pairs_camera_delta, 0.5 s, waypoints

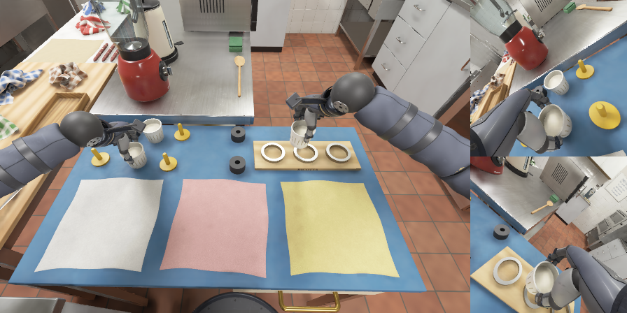R 194 -80 633, 0 61 79, -9 -79 61, 60, tips 15 10 125, 24 84 125, 6 85 125, -10 43 56, -22 42 51. L -313 -18 671, 0 62 78, 17 77 -61, 59, tips 16 -10 125, 24 -84 125, 6 -85 125, -10 -43 56, -22 -42 51. Base. Head 0 52. Camera 1437, 0 -62 -79

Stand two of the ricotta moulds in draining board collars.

R: position x=+117 y=+6 z=+5 rotation rx=+0.0 ry=+5.7 rz=+7.2 grip=-15 thumb thumb_x=+0 thumb_y=+9 thumb_z=-1 index index_x=+0 index_y=-5 index_z=+0 middle middle_x=+0 middle_y=-5 middle_z=+0 ring ring_x=+0 ring_y=+0 ring_z=+0 little little_x=+0 little_y=+0 little_z=+0 | L: position x=+0 y=+0 z=+0 grip=-15 thumb thumb_x=+1 thumb_y=-9 thumb_z=+0 index index_x=+0 index_y=+5 index_z=+0 middle middle_x=+0 middle_y=+5 middle_z=-1 ring ring_x=+0 ring_y=+0 ring_z=+0 little little_x=+0 little_y=+0 little_z=+0 | base forward=+0 left=+0 turn_left=+0.0 | head pan=+0.0 tilt=-0.1
